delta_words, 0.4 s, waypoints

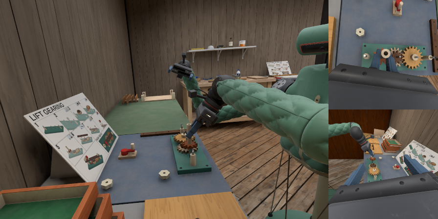R 81 64 975, -22 17 -96, -91 -39 14, 110. L 77 261 618, -60 80 7, 12 0 99, 16. Base. Camera 380, -2 25 97, 100 7 0

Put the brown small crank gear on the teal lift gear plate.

R right 1 tipaway 0 L down 5 away 2 cw 1 close 16 B499500500
